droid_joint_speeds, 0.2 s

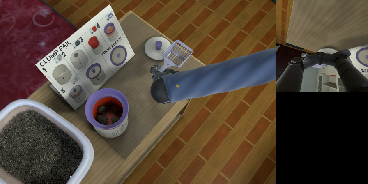R joints 133 41 -146 118 -73 -25 114, 790 -497 112, 48 -53 -70, 73 68 -2, 0, tips 0 -1 164, 15 -26 118, -15 33 179. Torso joints 531. Base. Camera 444 -28 1173, 30 -26 -92, -65 -76 0

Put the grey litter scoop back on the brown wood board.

[-0.31, 0.05, -0.01, 0.01, -0.12, -0.42, 0.12, 1.00, 0.000, 0.000, 0.000, 0.000, 0.000, 0.000, 0.000, 0.000, 0.000, -0.001, 0.000, 0.000, 0.00]
